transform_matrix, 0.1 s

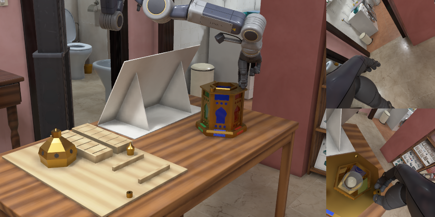R 599 -276 176, 0 -1 -100, 20 98 -1, 10, tips 15 33 125, 24 58 126, 7 58 125, -10 40 66, -21 40 59. L 244 548 355, 0 0 -100, -50 -86 0, 96, tips 15 12 123, 21 -106 124, 4 -106 125, -13 -107 122, -28 -104 102. Base. Camera 283 -1621 553, 3 94 -33, 100 -3 1
right matrix: -0.979 0.203 -0.002 0.599 0.203 0.979 -0.006 -0.276 0.001 -0.007 -1.000 0.176; gripper: 0.010; thumb: 0.015 0.033 0.125; index: 0.024 0.058 0.126; middle: 0.007 0.058 0.125; ring: -0.010 0.040 0.066; little: -0.021 0.040 0.059
left matrix: 0.864 -0.503 -0.003 0.244 -0.503 -0.864 -0.001 0.548 -0.002 0.002 -1.000 0.355; gripper: 0.096; thumb: 0.015 0.012 0.123; index: 0.021 -0.106 0.124; middle: 0.004 -0.106 0.125; ring: -0.013 -0.107 0.122; little: -0.028 -0.104 0.102
base: 0.000 0.000 0.000

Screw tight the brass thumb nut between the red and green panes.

right gripper: 0.000; thumb: 0.015 0.036 0.124; index: 0.023 0.054 0.126; middle: 0.006 0.055 0.125; little: -0.021 0.040 0.058
left matrix: 0.864 -0.504 -0.003 0.244 -0.504 -0.864 -0.001 0.549 -0.002 0.002 -1.000 0.355
